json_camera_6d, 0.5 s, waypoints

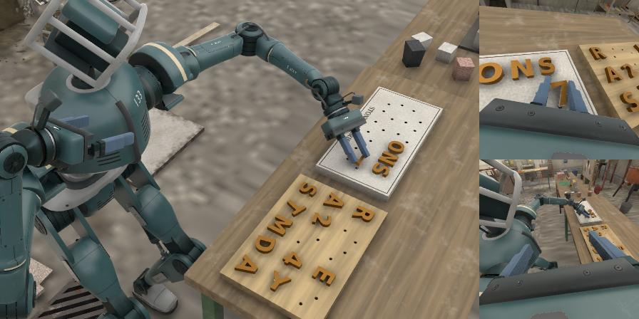R -251 -55 992, 56 -23 79, 82 30 -50, 110. L 324 -10 1447, 43 90 -13, -85 35 -39, 32. Base. Camera 1020, 1 -72 -69
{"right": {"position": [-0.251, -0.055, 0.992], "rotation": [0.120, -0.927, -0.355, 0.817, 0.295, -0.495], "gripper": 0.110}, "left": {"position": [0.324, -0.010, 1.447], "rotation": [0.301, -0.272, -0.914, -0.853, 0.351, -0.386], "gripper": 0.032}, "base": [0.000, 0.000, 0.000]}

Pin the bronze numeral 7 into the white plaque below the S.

{"right": {"position": [-0.251, -0.055, 0.992], "rotation": [0.120, -0.927, -0.355, 0.817, 0.295, -0.495], "gripper": 0.110}, "left": {"position": [0.324, 0.000, 1.456], "rotation": [0.302, -0.270, -0.914, -0.853, 0.351, -0.386], "gripper": 0.000}, "base": [0.000, 0.000, 0.000]}
